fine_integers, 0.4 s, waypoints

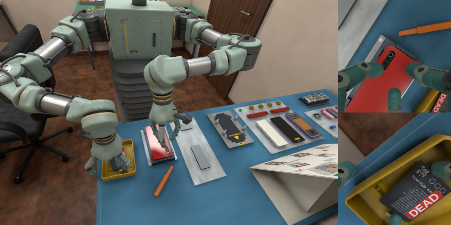R 526 -175 820, 2 -5 -100, -43 90 -5, 95, tips 0 -61 146, 52 28 146, -40 25 147. L 512 16 895, 29 4 -96, 89 -39 25, 34, tips 0 25 147, 21 -12 147, -21 -13 147. Base. Camera 806 -85 1345, -66 24 -71, 25 96 9
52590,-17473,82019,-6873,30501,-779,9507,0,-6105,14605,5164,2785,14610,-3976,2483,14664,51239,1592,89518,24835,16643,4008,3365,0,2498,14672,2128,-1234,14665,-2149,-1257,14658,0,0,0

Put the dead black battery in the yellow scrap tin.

52615,-17504,82019,-6878,30491,-776,8031,0,-6093,14606,4539,2672,14633,-3305,2346,14577,53684,2504,89735,20277,22333,2134,3409,0,2509,14671,2126,-1282,14667,-2184,-1300,14663,10,-12,-2
